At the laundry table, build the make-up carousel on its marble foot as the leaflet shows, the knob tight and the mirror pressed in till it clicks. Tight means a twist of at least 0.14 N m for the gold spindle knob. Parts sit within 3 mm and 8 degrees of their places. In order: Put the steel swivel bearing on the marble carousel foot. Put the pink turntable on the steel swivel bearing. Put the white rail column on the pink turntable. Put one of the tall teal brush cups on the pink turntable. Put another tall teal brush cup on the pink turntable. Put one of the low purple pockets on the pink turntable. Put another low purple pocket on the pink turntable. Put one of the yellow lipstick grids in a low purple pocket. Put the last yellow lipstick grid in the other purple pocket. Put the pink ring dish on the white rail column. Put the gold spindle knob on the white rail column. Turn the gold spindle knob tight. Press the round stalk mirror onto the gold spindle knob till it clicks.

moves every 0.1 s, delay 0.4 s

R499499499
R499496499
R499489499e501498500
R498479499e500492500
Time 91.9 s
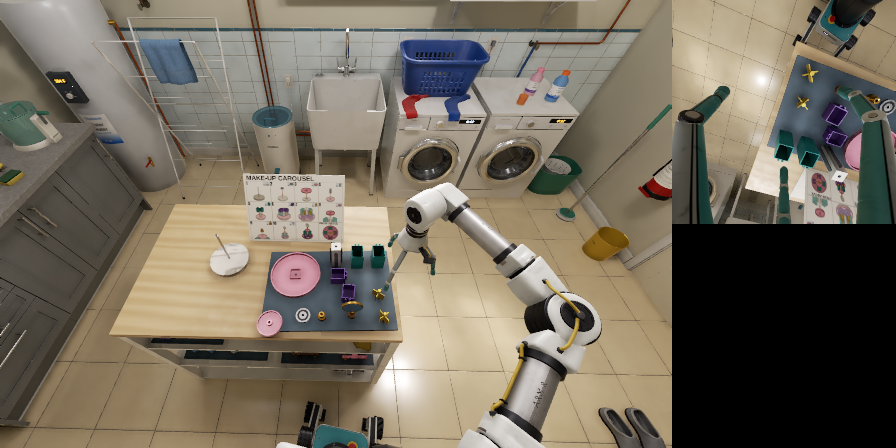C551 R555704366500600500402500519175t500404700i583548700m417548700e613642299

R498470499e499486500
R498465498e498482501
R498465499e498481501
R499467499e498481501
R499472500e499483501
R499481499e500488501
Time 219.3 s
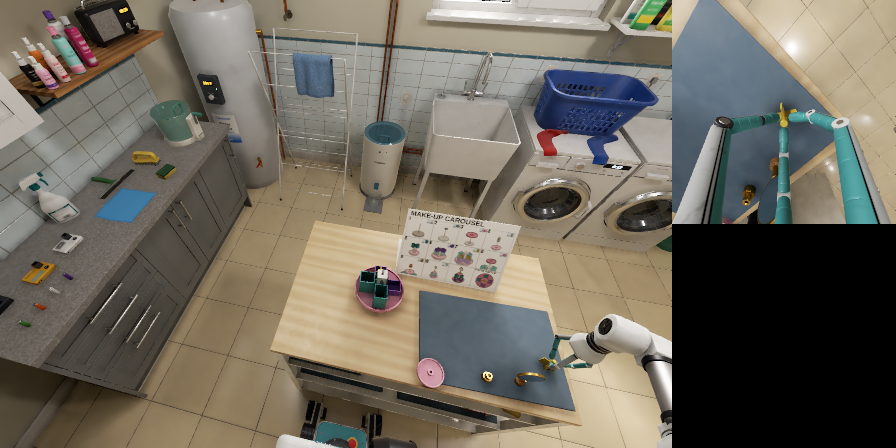C551 R685762308500600500503500400015t500486699i512507699m488507700e645664231

Rt500507498i491495497m509495497
hold
hold
Ri492495497m508495497
R498497499
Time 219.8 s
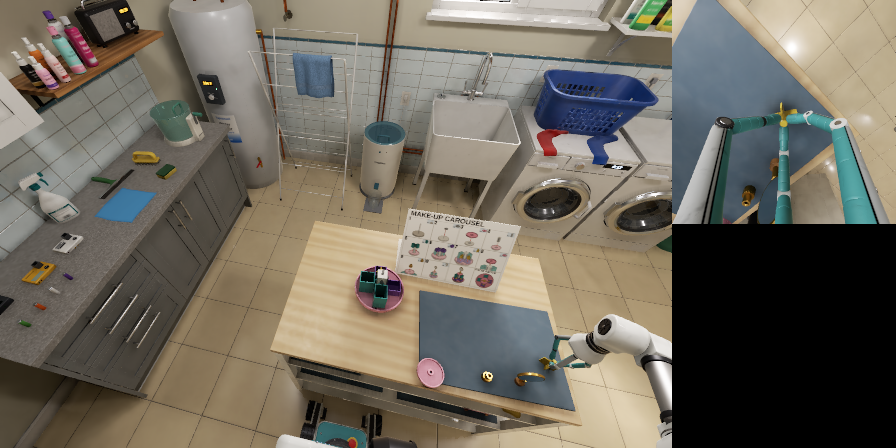C551 R685762308500600500503500400008t500489698i509505698m492505698e645664231

R497488500
R492479502500499500500
R478472510500497500500
R462472519500495500500
R447475528500492500500
R439479532500491500500
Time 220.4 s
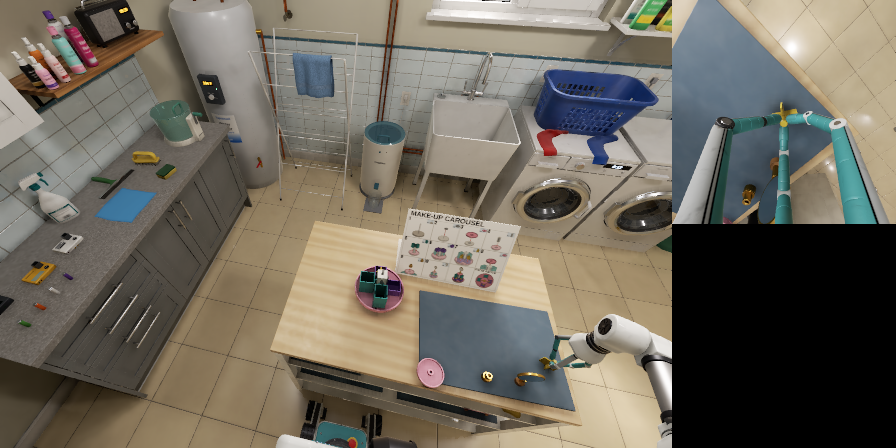C551 R684761308500600500503500400008t500489699i509505698m492505699e645664231

R435483534500491500500
R434485533500491501500
R434488533500490501500
R434489534500490501500
R433489534500490500500
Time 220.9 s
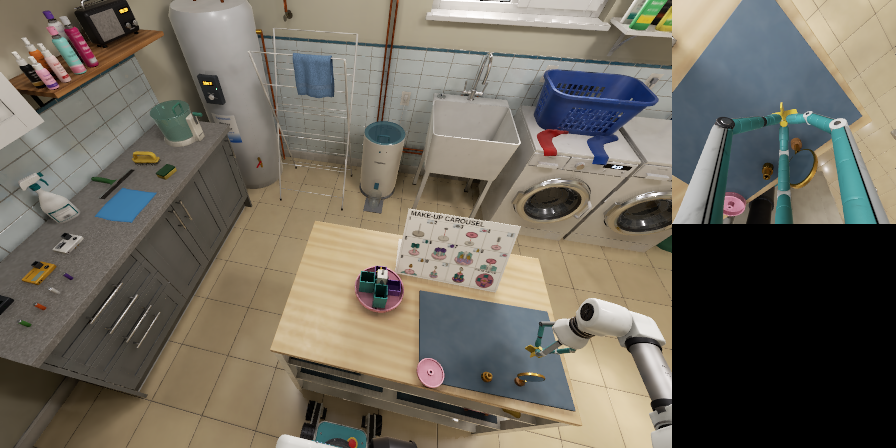C551 R668751317500600500512500401008t500489699i509505698m492505699e645662231

R433489534500490500500e495504538
R433489534500490500500e494502539
R434489534500491501500
R434490534500491501500
R434489534500491501500
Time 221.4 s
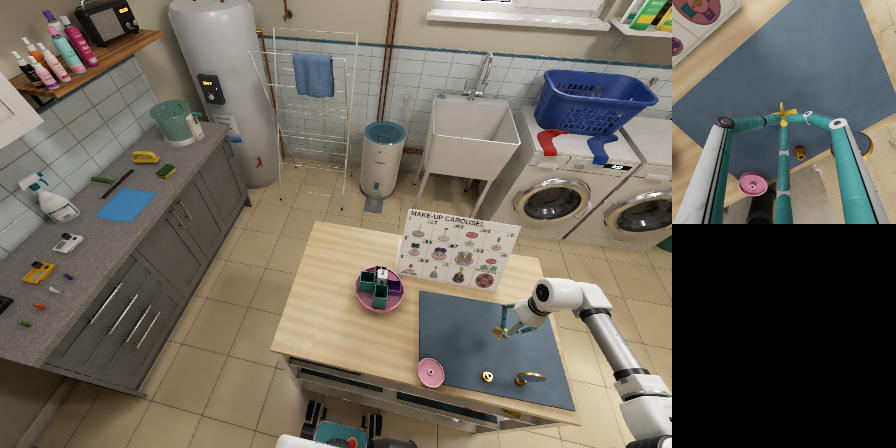C551 R642747331500600500525500403008t500489699i509505698m492505699e644664241

R433490534500490500500
R433490534500490500500
R433490534500490500500
R433489534501490500500
R434489534501490500500e472499552
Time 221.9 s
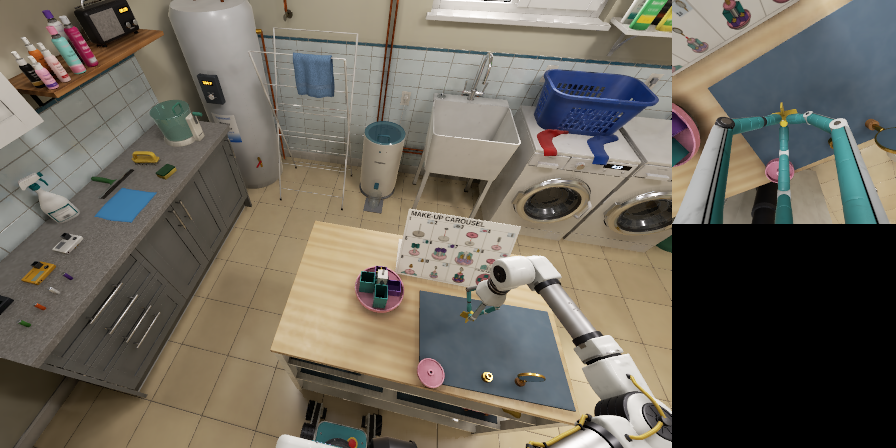C551 R616743345499600500538500407008t500489699i509505698m492505699e641665258

R434489534501491500500
R434490534500491500500
R433491534500491500500
R434494533500490500500m509496496
R437496531501491500500
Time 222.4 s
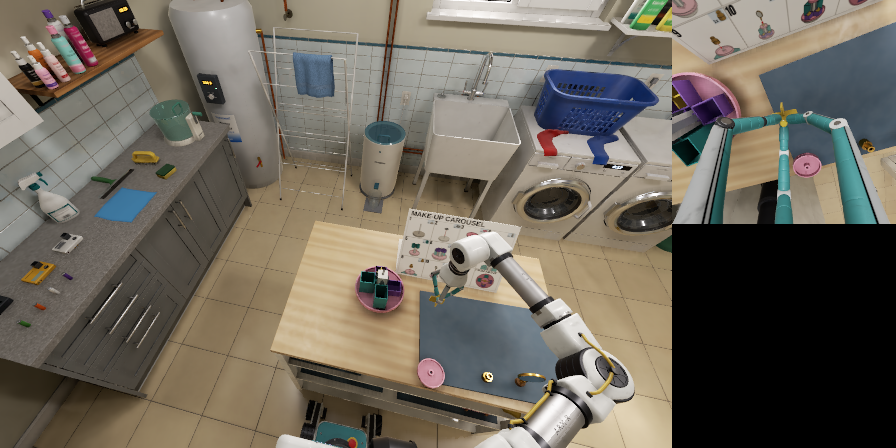C551 R590740359500600500550500414008t500489699i509505698m492505699e633666278

R448500525501492500500
R461503519501494500500
R478504510
hold
hold
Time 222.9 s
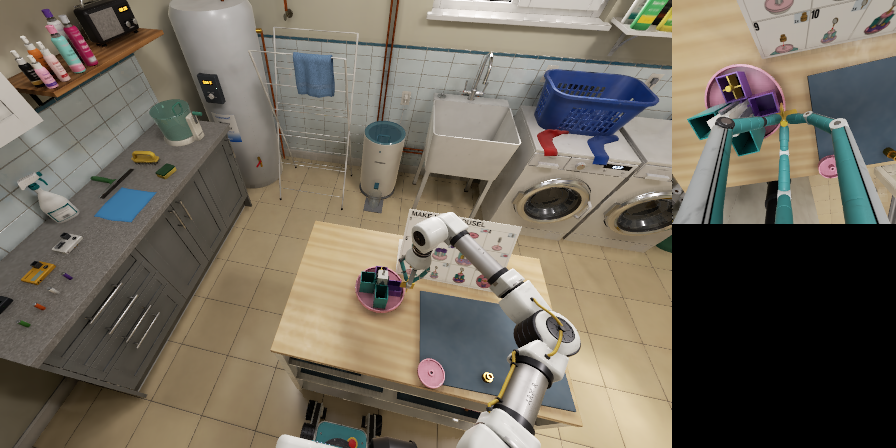C551 R565737373500600499561500421007t500489699i509505698m492505698e618666299

R499499499
hold
hold
R498502500501511499500
R498505499501521499500
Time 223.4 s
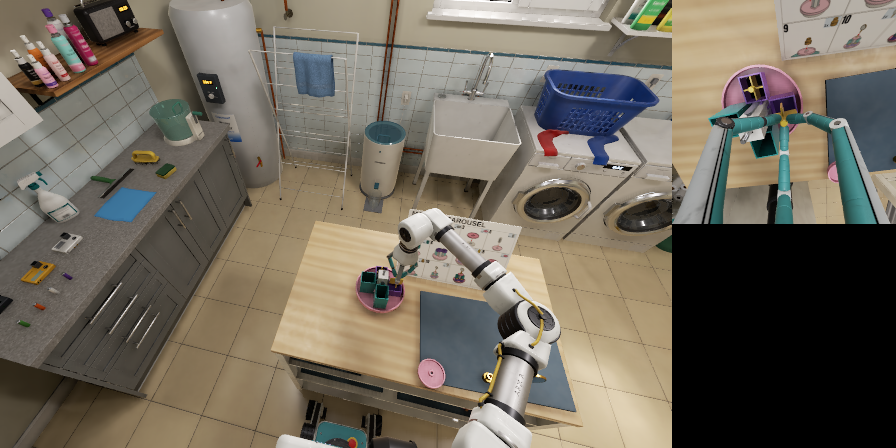C551 R558738376500600500564500423007t500489699i509505698m492505698e611667305

R498508499501530499500
R498509499501532499500
R498509499501527499500
R498509499501518499500
R498509499
R499509499500502499500i491495496m508495497
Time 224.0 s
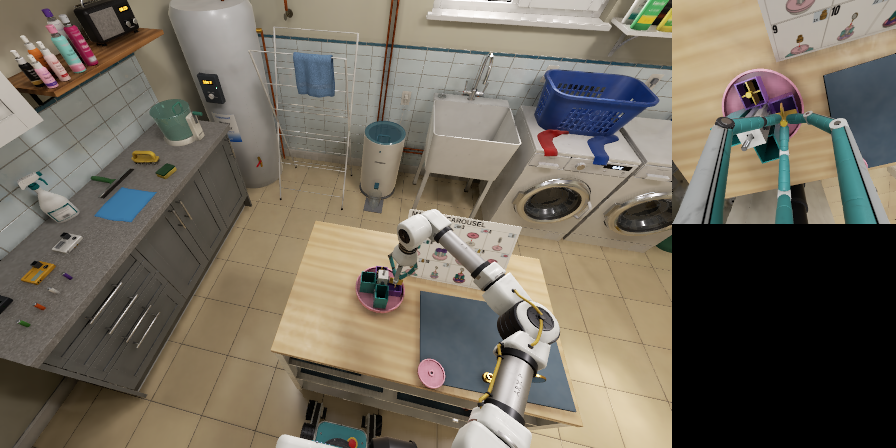C551 R558740377501600501546500411007t500489699i509505698m492505698e611668305

R499507499500493500500
R499505499500485500500
R499504499500479500500
R499503499500476500500
R499503499500476500500
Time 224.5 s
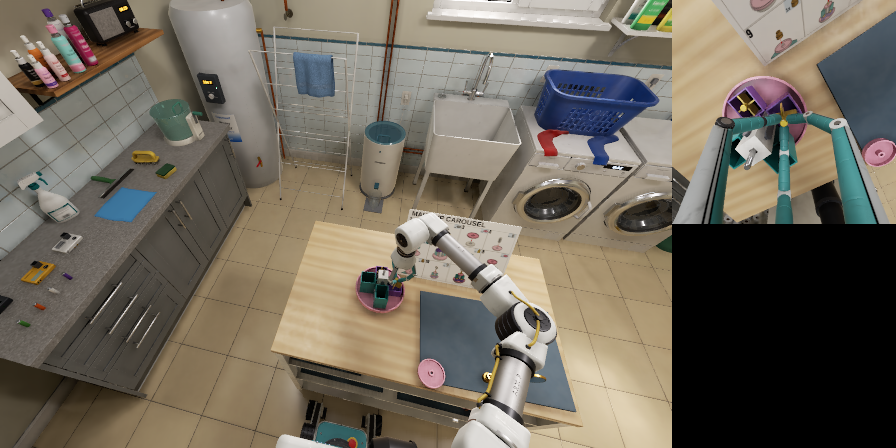C551 R558745377502600501527501404007t500489699i509505698m492505698e610670305

R499503499500477500500
R499502499500483500500
hold
hold
hold
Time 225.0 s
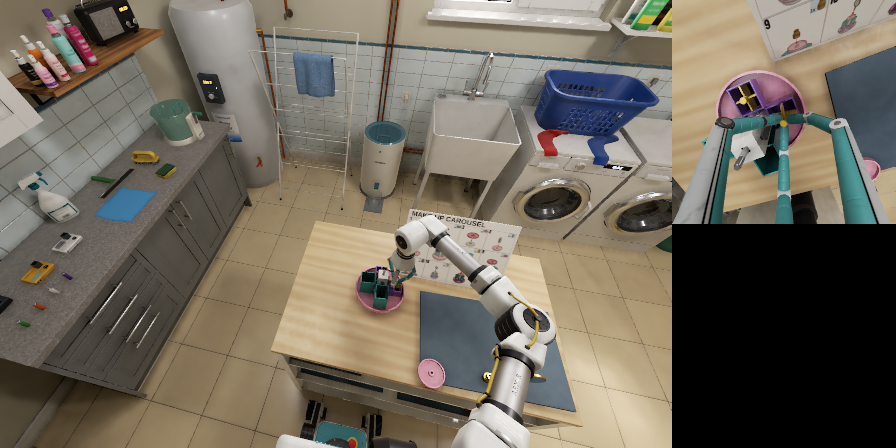C551 R558746377501600501551500414007t500489699i508505698m492505698e611670305

hold
R499504499
R499510499
R499515499
R499515499
R498512499
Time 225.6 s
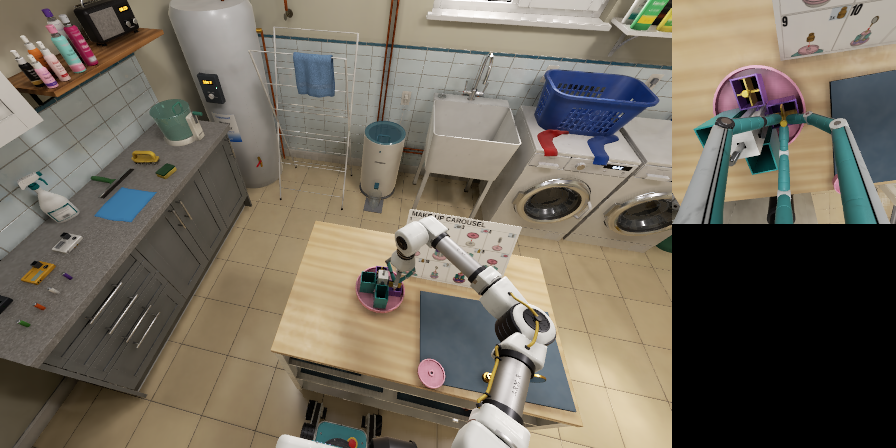C551 R558747377501600502563501422007t500489699i508505698m492505698e611671304

R498509499
hold
R499502499
hold
hold
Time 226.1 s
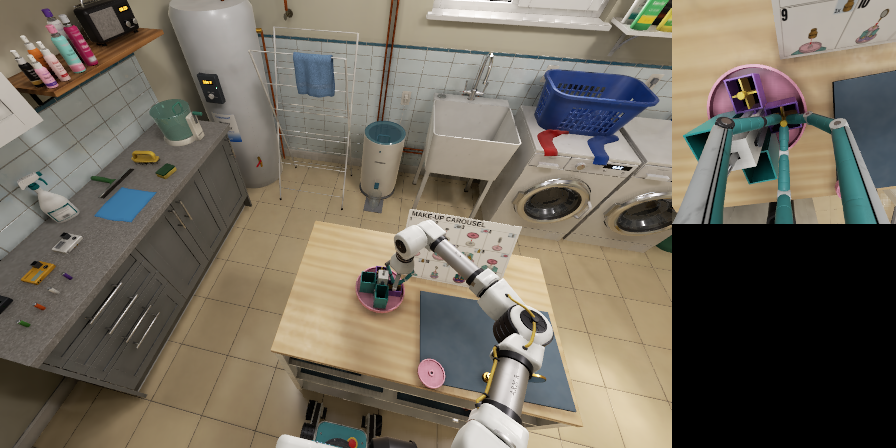C551 R558752377501600501563500422007t500489699i508505698m492505698e610673304

hold
Rt500503499i496497498m504498498
R499498499t500499500i500500501m500500501
Ri501500500m499500500
Rt500498500i501501500m499501500
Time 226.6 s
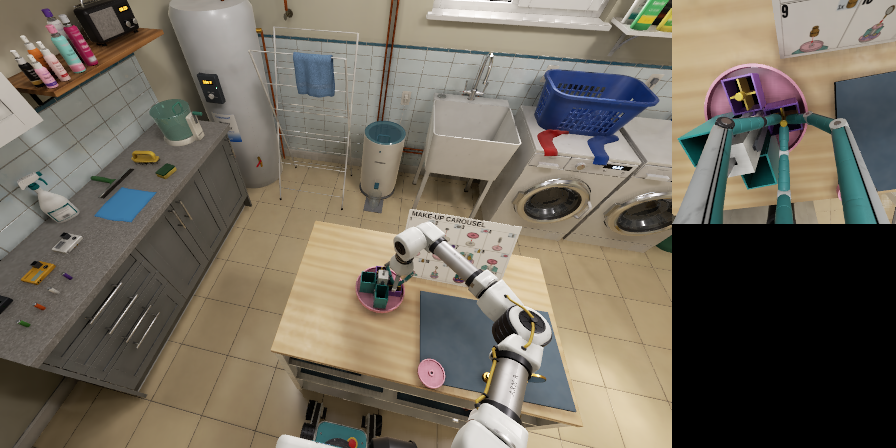C551 R558754377501600502563501422007t500489699i508505698m492505698e610674304

Rm499501499
hold
Ri501500500m499501500
Rt500499500i502501500m498501500
R498493499t500499501i502501501m498501501
R498483499t500499501i502501501m498501501
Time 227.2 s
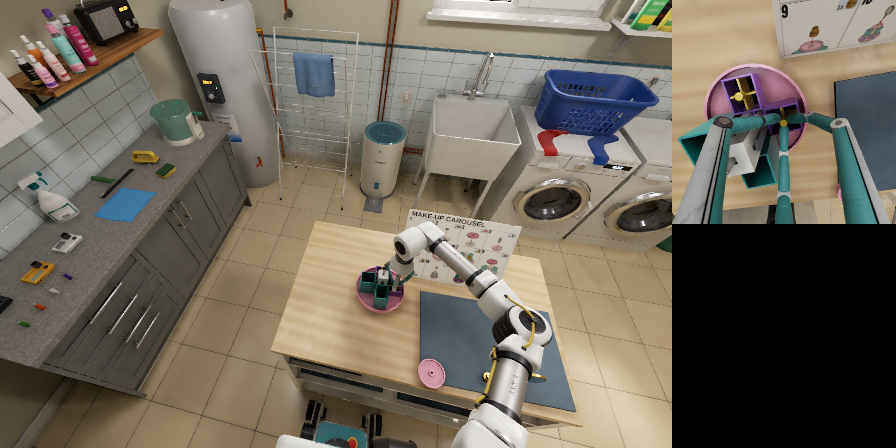C551 R558754377501600502563501422012t500487699i510506699m490506698e610674304

R499471498
R500460496t500499500i501500500
R503453489m499500500
R506450477
R511458463t500495500i505503500m495503500e528481476
R515473450t500490500i509506500m491505500e534486468
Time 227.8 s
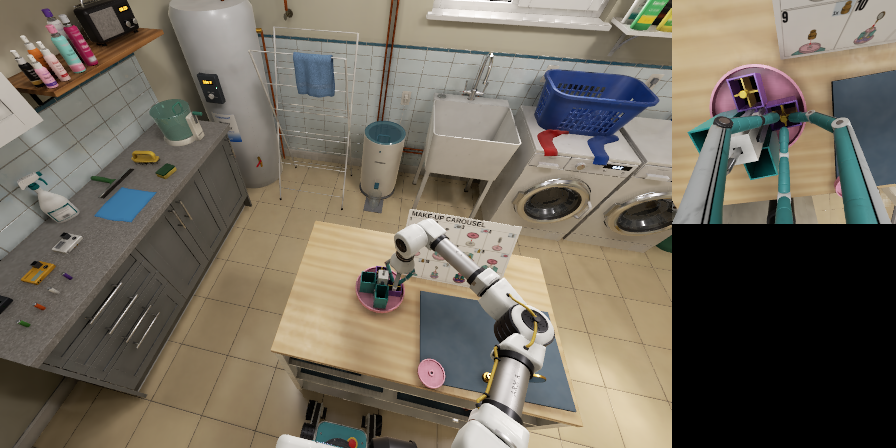C551 R558747376501600502563501422017t500485700i513507700m487508699e611671304

R518490442499501500500t500485500i513508500m487508500
R519505438t500483500i515509500m485509500
R518515438t500483500i516509500m484509500
R518521439t500483500i516509500m485509500
R517525440t500483500i515509500m485509500
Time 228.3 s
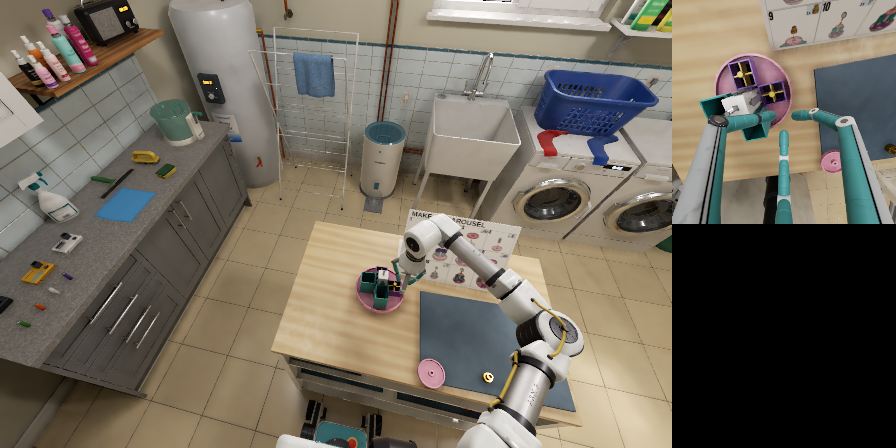C551 R562733365501600503563501422032t500477700i519511699m481511699e619664298

R517526441t500483500i515508500m485509500
R517528442499501501500
R517528442
R518529442
R518529442
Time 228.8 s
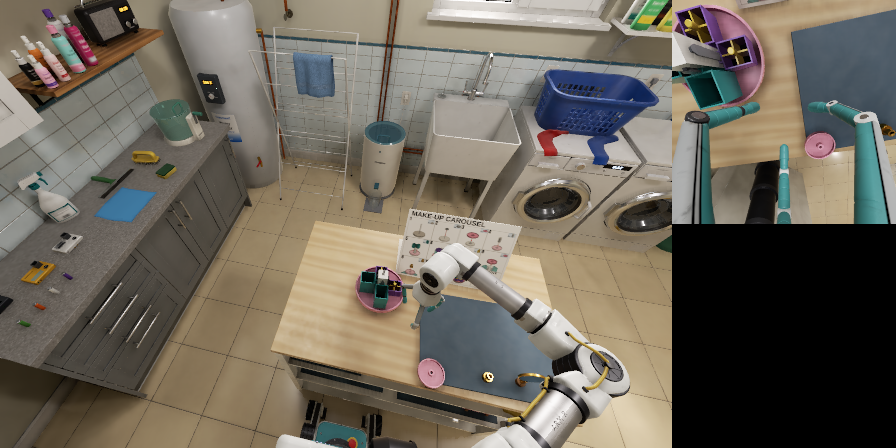C551 R570740341501600502562501422089t500449700i544526700m457525699e632666281

R517529443
R515529446499500500500
R513528454
R509525465
R506518478
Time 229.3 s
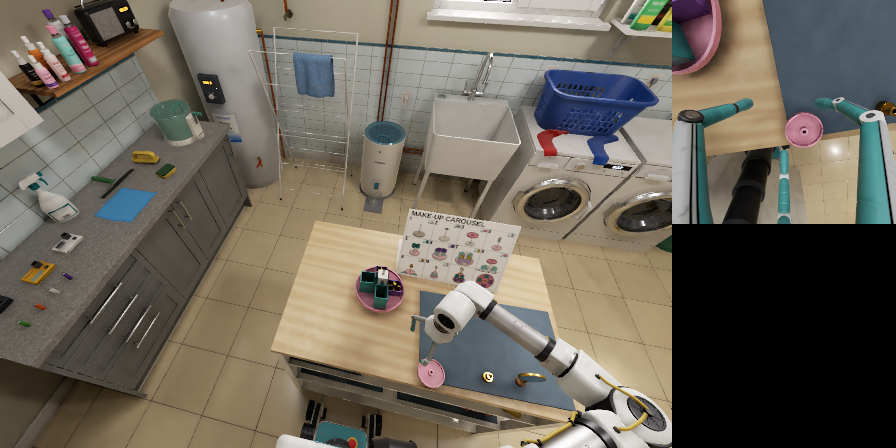C551 R577752318500600502562501421106t500440700i551529700m449530699e641669260

R502510489
hold
hold
hold
hold
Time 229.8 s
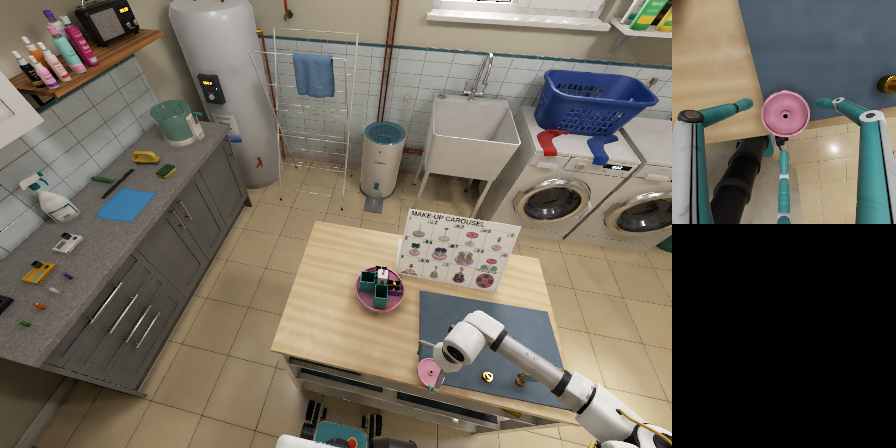C551 R582763303500600501562500421106t500440700i551529700m449530699e644669244

R499510500499501500500
R499520500
R499526500e499505504
R499524499t500502500i498499500m502498500
R499516499t500508500i493496500m507495500
Rt500512500i490494500m511494500
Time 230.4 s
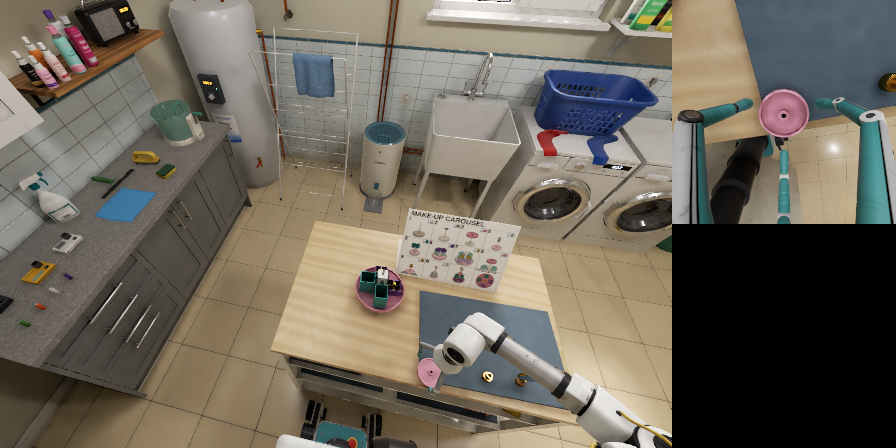C551 R582764303500600500561500421106t500440700i551529700m449530699e644669244

R498503499t500501500i498499500m502499500
Rt500507499i491495499m509495499
Rt500514498i482490498m518489498
Rt500522497i473485496m527484496
Ri474485496
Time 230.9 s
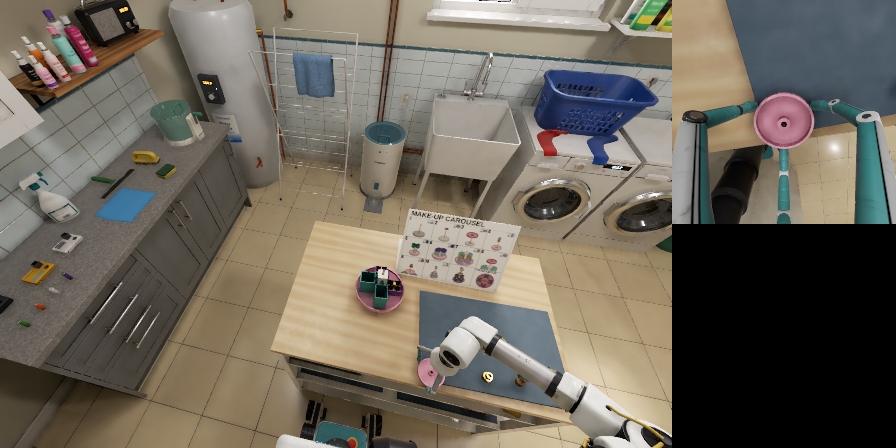C551 R582772302500600500561500421089t500449700i544525700m456525699e644672246

Rt500519498
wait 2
R499489500
R498478502
R495464509
R489456518
R483452530
R479453540
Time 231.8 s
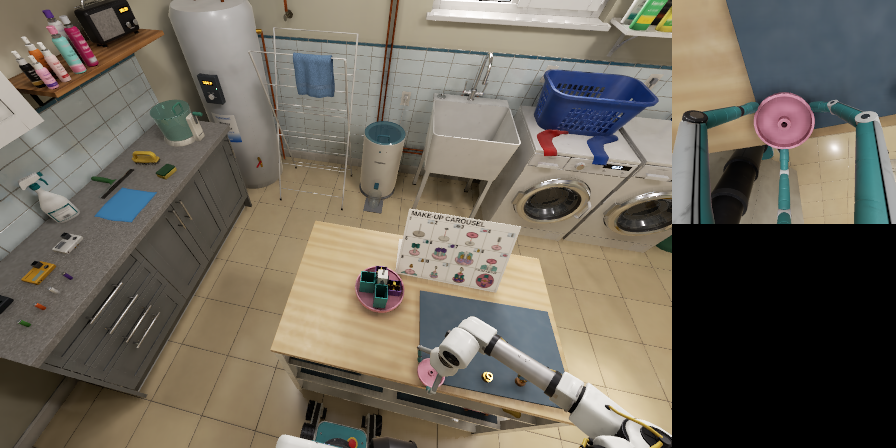C551 R582771302500600500561500421085t500451699i542524699m458525699e644671246

R476456546
R474459550e486494550
R473462551e482494552
R472464553500500500500e480490552
R472466554e477491551
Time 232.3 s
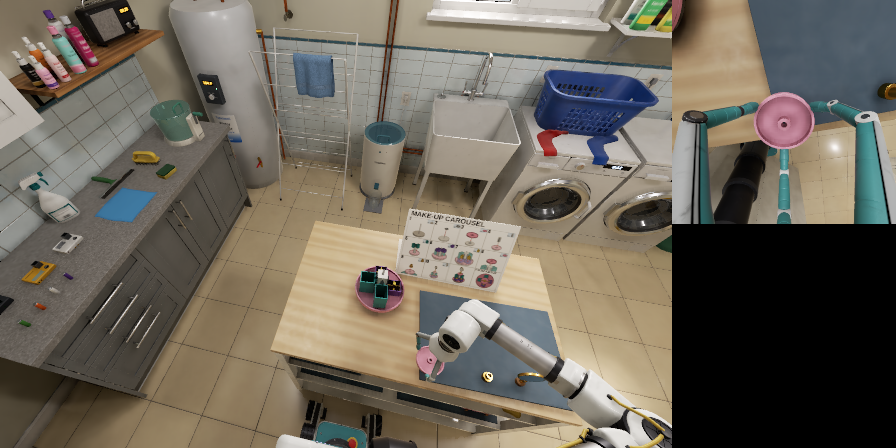C551 R578756311500600500561500421085t500451699i542524699m458525699e643669253

R472467555
R472468555
R471468555i474487496
R471469554
R471469555
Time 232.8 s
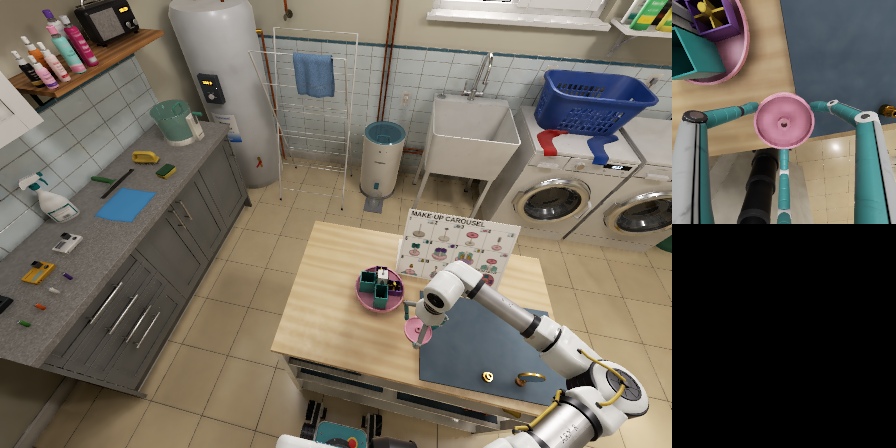C551 R568741331500600499561500421085t500451699i542524699m458525699e635667275

R471471555
R471472556
R471478555
R472484552
R478495541i476486496m526485495
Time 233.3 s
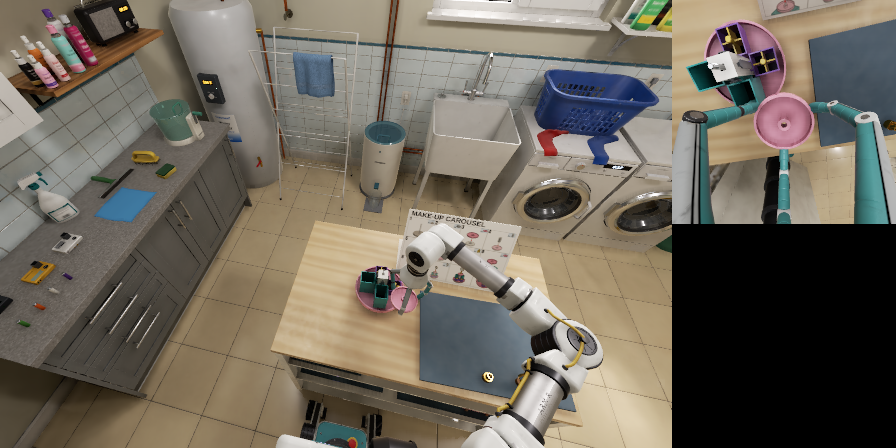C551 R556728356500600499561499421085t500451699i542525699m457525699e619661298

R484504528
R492507515
hold
hold
hold
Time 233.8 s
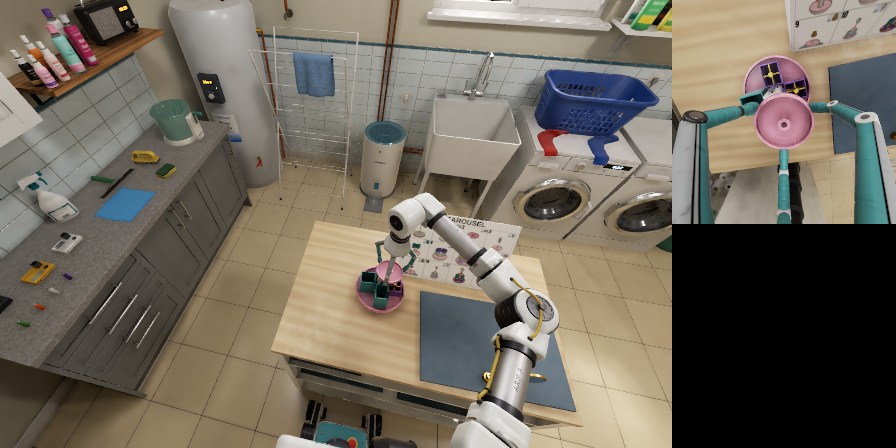C551 R547721375500600498561499421085t500451699i542525699m457525699e606658309

hold
R497504498
R496509498
R496512498
R497512498
R498510498
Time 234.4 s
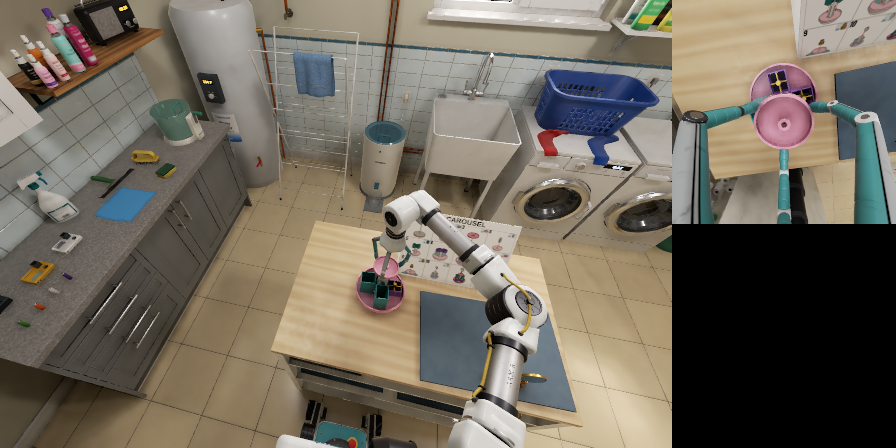C551 R546723379500600499561500421085t500451699i542525699m457525699e603659311

R499510498
R499513499
R499517499
R499516500
R499513499
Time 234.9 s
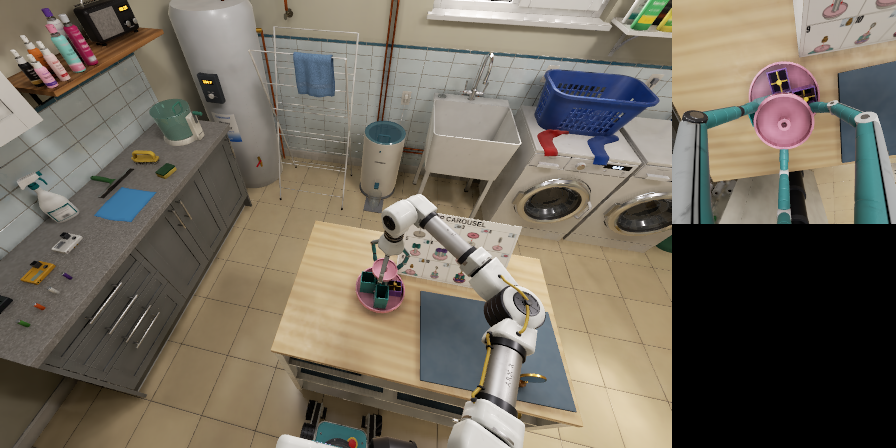C551 R545728378500600499561500421085t500451699i542525699m457525699e603661311

R499507499
hold
R498500499
hold
hold
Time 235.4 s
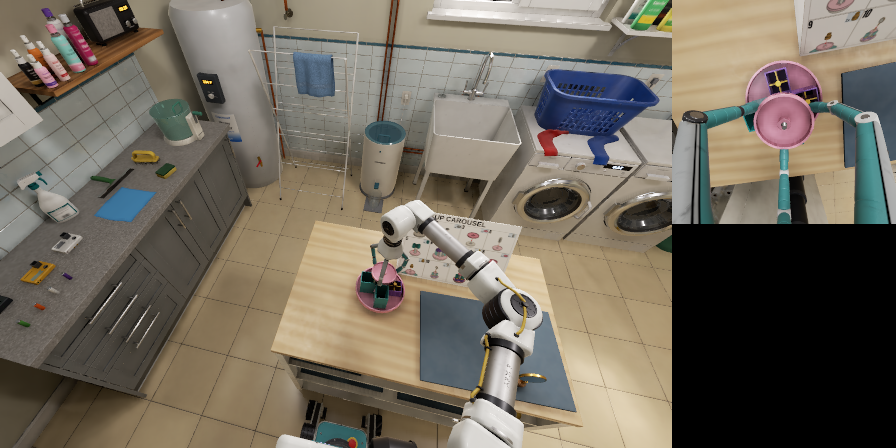C551 R545734379500600499561500421085t500451699i542525699m458525699e603664311

Rt500509500i487493499m513492499
R499499499t500499500i500500501m500500501
Ri501500500m499500500
Rt500499500i501501500m499501500
Rt500498500i501501500m499501500
Rt500498500i502501500m498501500
R498498499t500492500i506503500m494503500
Rt500494500
hold
R498498499500500499500i502501500
hold
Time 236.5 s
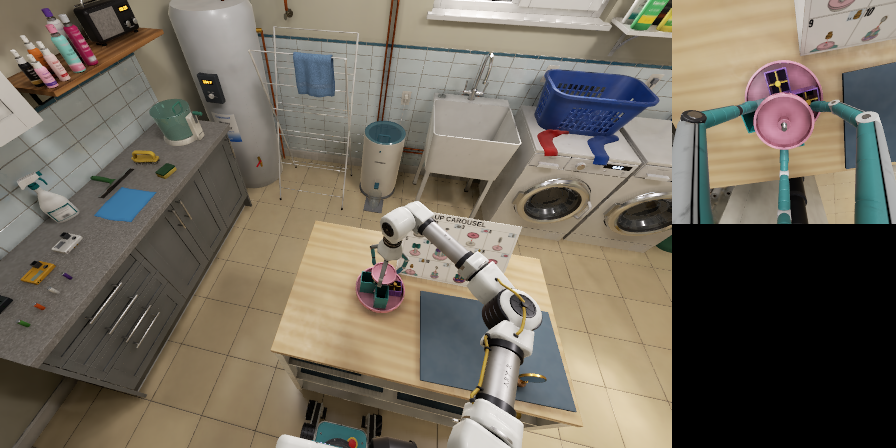C551 R545735379500600499561500421091t500448699i545526700m455526700e603665311

hold
hold
R499487499
R500476498
R506465493
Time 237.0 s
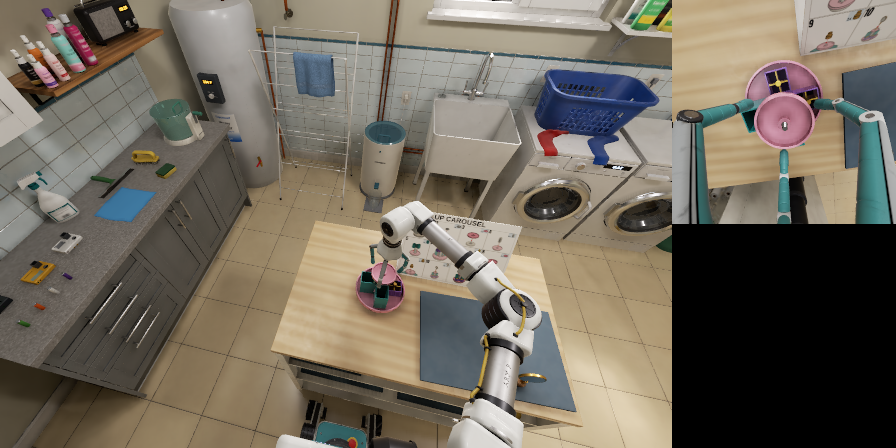C551 R545734379500600499561499421103t500442699i550529700m450529700e602664311

R514463484500499500500t500504501i498499500m502499500
R529470471500498500500t500509501i493496500m507496500
R541481460500497500500t500513500i490494500m510494500
R549494452500497500500t500511500i490494500m510494500
R552504449500496500500t500512500i490494500m510494500
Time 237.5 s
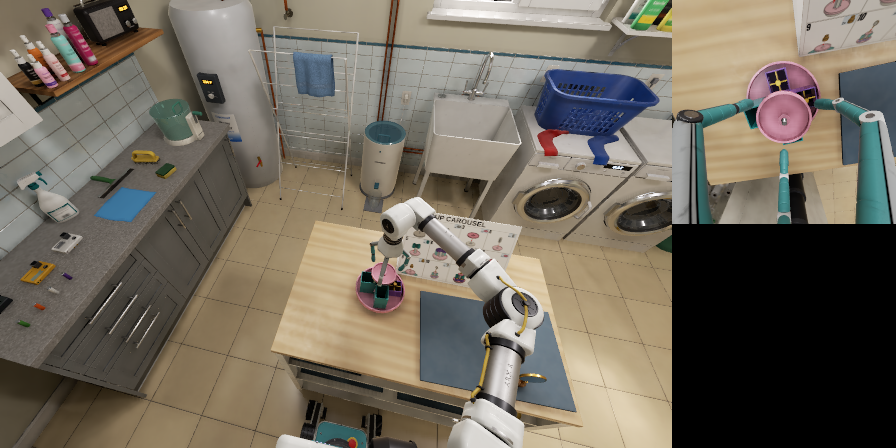C551 R545729378501600500561499421103t500442699i550529700m450529700e603662311

R552510448499496500500t500512500i490494500m510494500
R551514448499496500500t500512500i490494500m510494500
R551515449499496500500t500505500i491494500m509495500
R551517449499496500500t500504500i495497500m505497500e538503438
R551517450499496500500
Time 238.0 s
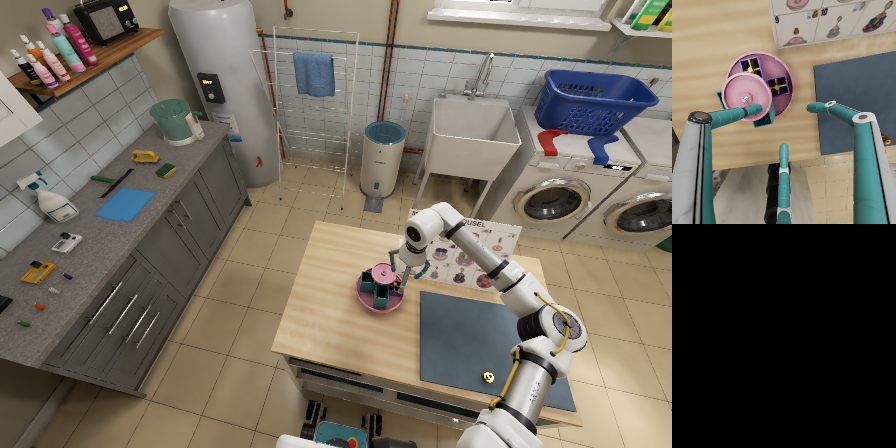C551 R563723362500600501564500423070t500460700i537521700m464521700e624660293

R551517449499497500500t500509498i493496498m507496498
R550516449500497500500t500501500i498499500m501499500
R551517449500497500500
R551517450500496500500
R551517450499496500500i501501500m499501500
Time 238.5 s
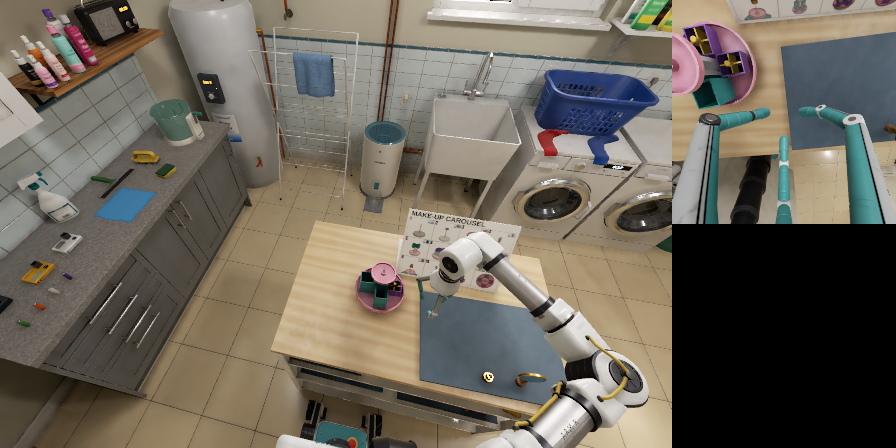C551 R582729344500600500568500427049t500470700i527515700m473515700e636662274

R550519450499496500500
R550521450499496500500
R549525451500496499500
R547529453
R542536457500497499500
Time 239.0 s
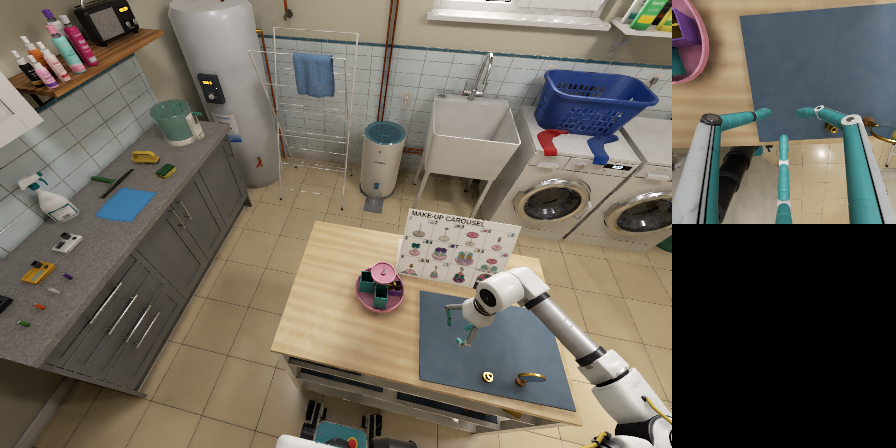C551 R604737322500600500572500431045t500471700i525514700m474515699e645661240

R536541464500497500500
R526541474
R515535484
R506522492
R501511497
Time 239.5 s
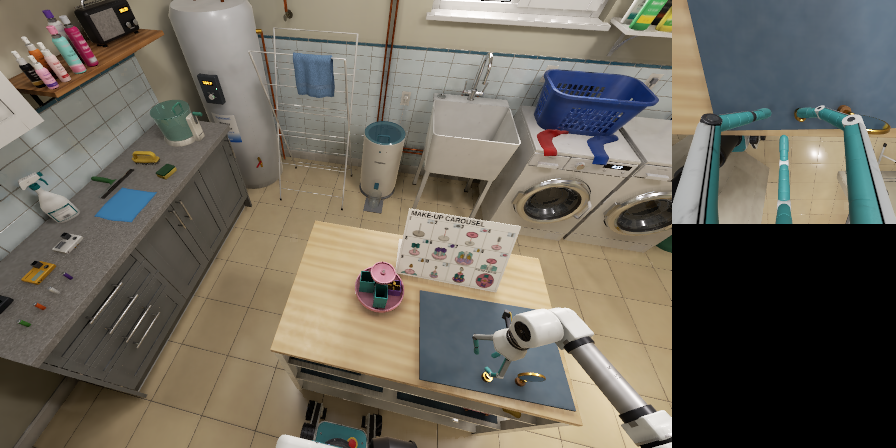C551 R622747305500600500575500434046t500471700i525515699m474515699e645659221

hold
hold
hold
hold
hold
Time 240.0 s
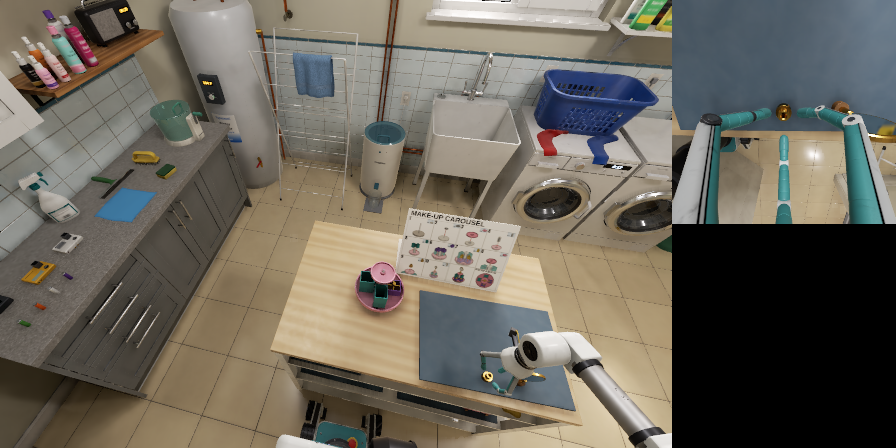C551 R629760299500600500576500435046t500471700i525515699m474515699e644658216

R498507500
R498515500
R498523500
R498525499
R498523499
R498518499t500503500i498499500m502499500
R499511499t500509500i493496500m507496500
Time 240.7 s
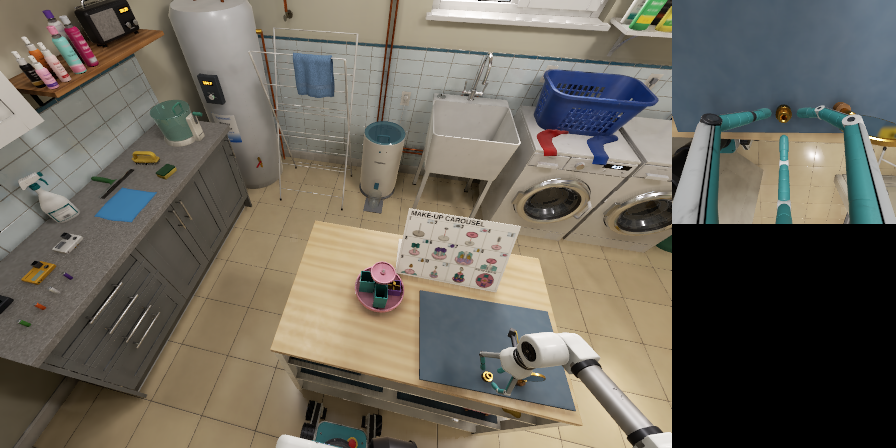C551 R629762299500600500576500435046t500471700i525515699m474515699e644659217

R499506499t500512500i490494500m510494500
Rt500501500i499499500m501499500
Rt500506498i493496498m507496498
Rt500513496i485491495m515492495
Rt500520494i477487492m523487492
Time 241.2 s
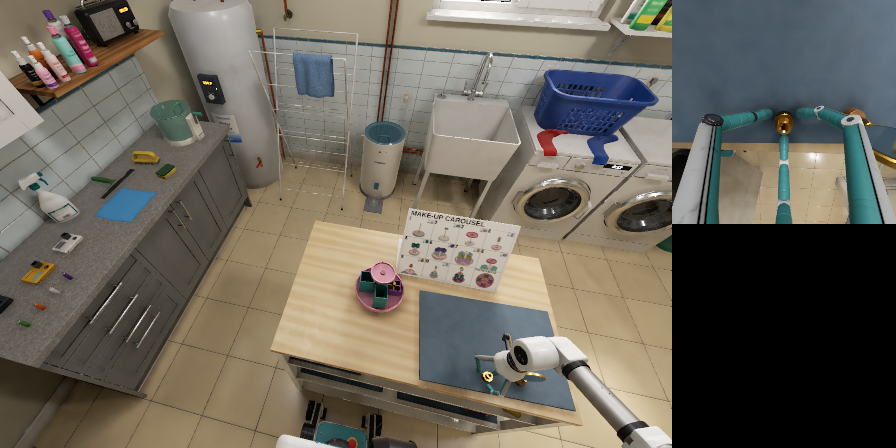C551 R629771299500600500576500435035t500477700i521512699m479512699e645661220

Rt500514496i483490494m518490494
Ri483490494m518489494
Ri482490493m518489493
Rm519488493
R498493500t500514496i481490493
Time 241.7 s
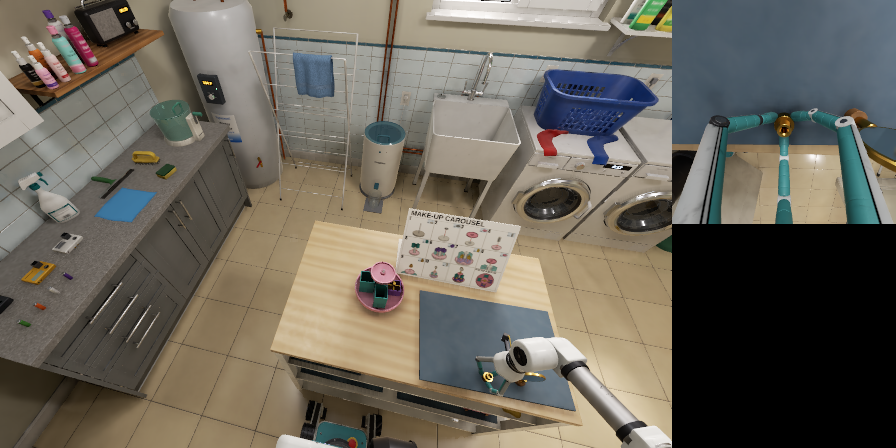C551 R629772299500600500576500435023t500483698i516509699m484510699e645661220

R497483501500498500500t500514495m520488492
R490472508500492500500t500515495i480489492
R479464518500483500500m521487491
R467461530500474500500m522487491
R458463538500466499500t500515495i479488492
R453465542500462499500e502506546
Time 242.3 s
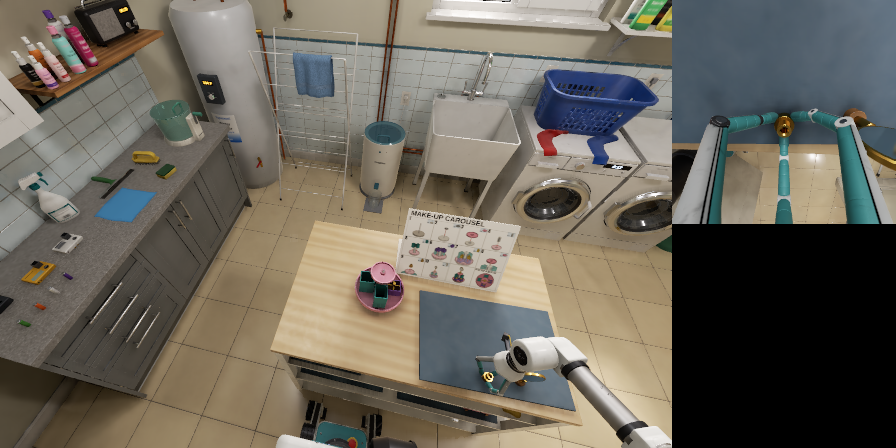C551 R628769299500600500577500436023t500483698i515509699m484510699e644660219

R451467543500460500500
R451468544499459500500
R451470544499459500500
R451471544500459500500
R451471544500459500500
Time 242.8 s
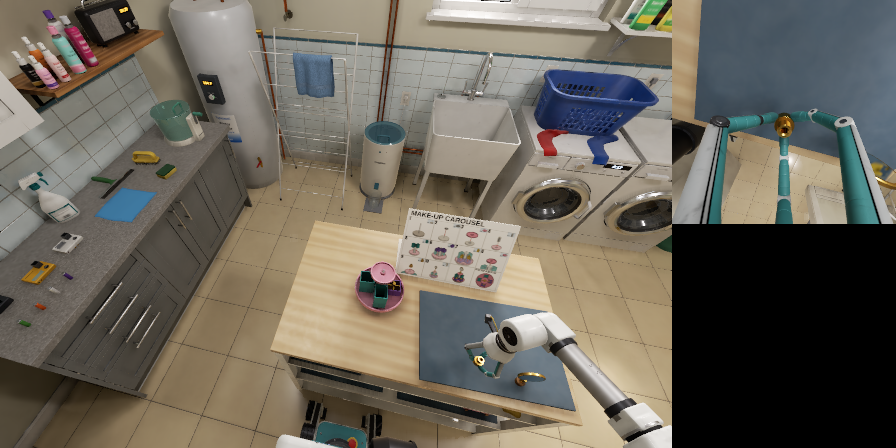C551 R615756312500600500596500471022t500484698i515509699m484510699e645663233

R451471544500459500500e486498558
R450471544500459500500
R450471544500459500500i479489492
R451471544501459500500
R451471544501459500500
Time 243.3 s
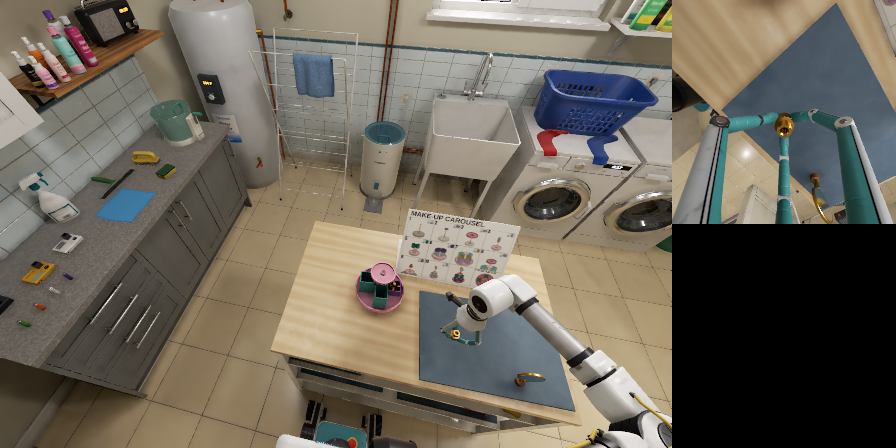C551 R598746328500600500598500522022t500484698i515509699m484510699e643665252

R451471544501459500500
R451472544500459500500
R450472544500459500500
R450474544500459500500
R450475544501459500500
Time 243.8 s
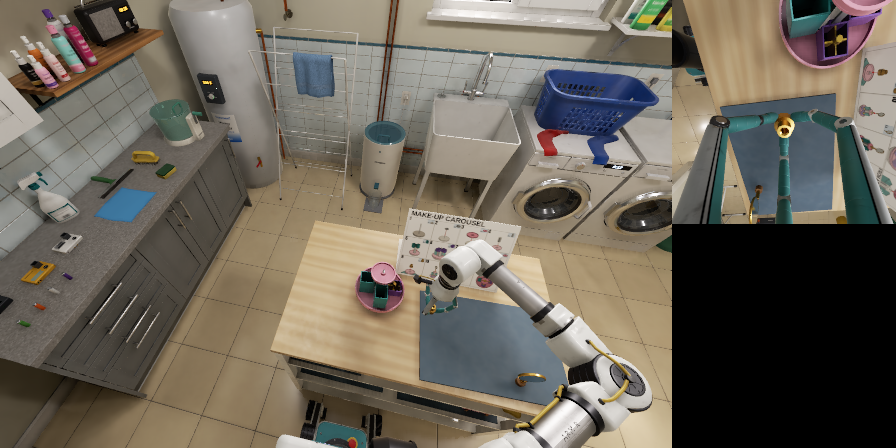C551 R579734346500600500570500571022t500484698i515509699m484510699e634662277

R451479543501460500500
R453484542501461500500
R459493536501466500500
R469504527501474499500
R480509516501483499500
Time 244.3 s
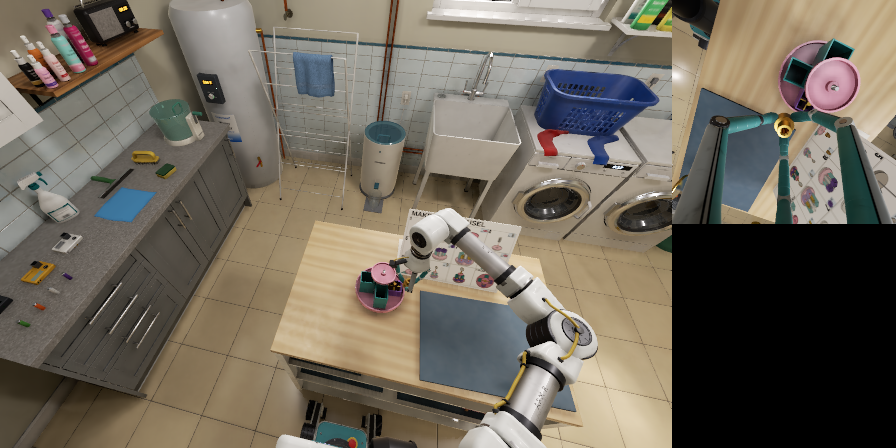C551 R560724364500600499520501598022t500484698i515509699m484510699e619659298

R490508507
Ri478490491m523487490
hold
hold
hold
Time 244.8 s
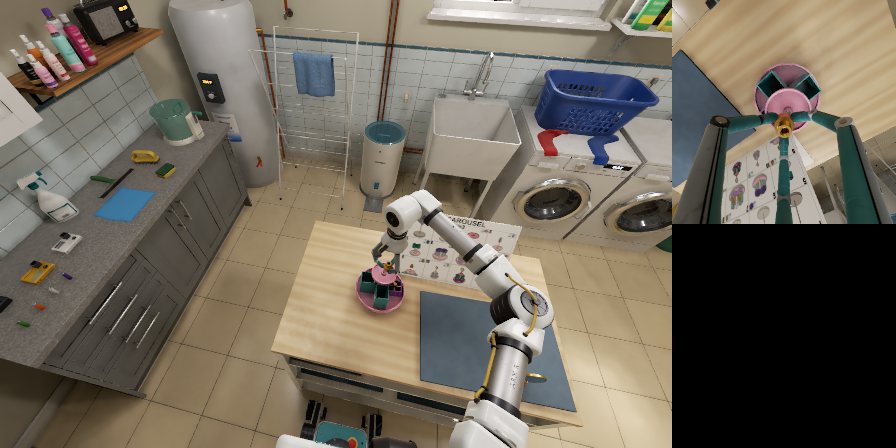C551 R546722377501600500476501597022t500484698i515509699m483510699e604657311

hold
hold
R499499499
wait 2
R498504498
R498508498499500501500
R498511498
R499509499
R499507499i479489492m523488491
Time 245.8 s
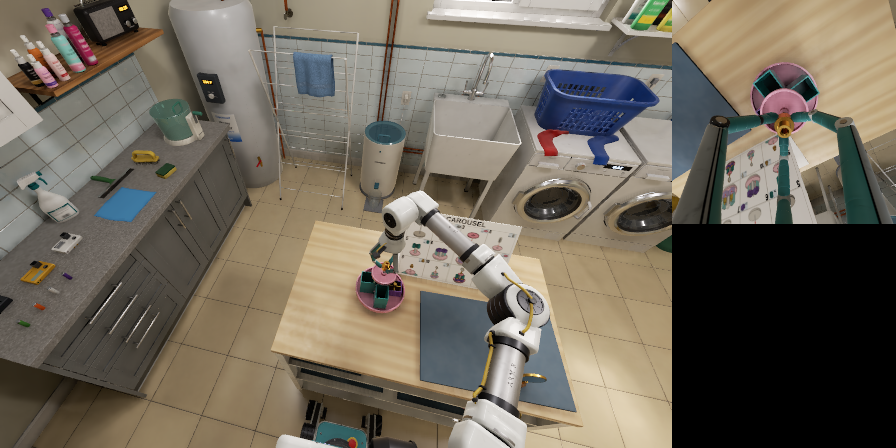C551 R545723378501600500473500596022t500484698i515510699m483509699e603658311

R498506499
R498506499
R498506499
hold
hold
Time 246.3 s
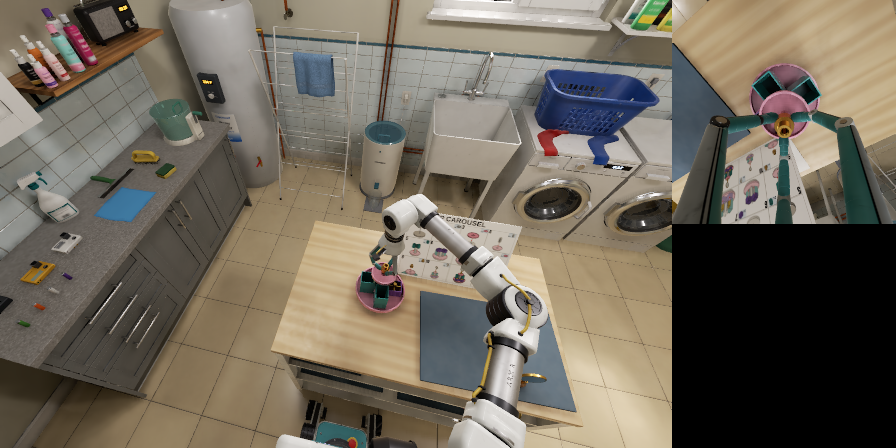C551 R545727378500600499474501596022t500484698i515510699m483510699e603660311

hold
R499501499
R500501499500503500500
R500501499500522500500
R500500499500544500500
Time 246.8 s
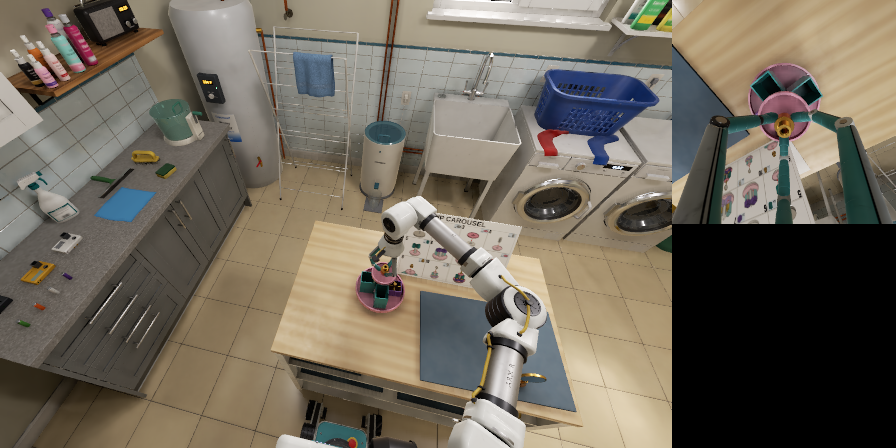C551 R545729378500600500474500596022t500484698i515510699m483510699e603661311

R499500499500562499500t499514496m523487491
R499500499500570499500e500499500
R499501499500573500500
R500500499500574500500
R500500498500574500500
R500500498499574500500t499514495i477491491m523486490
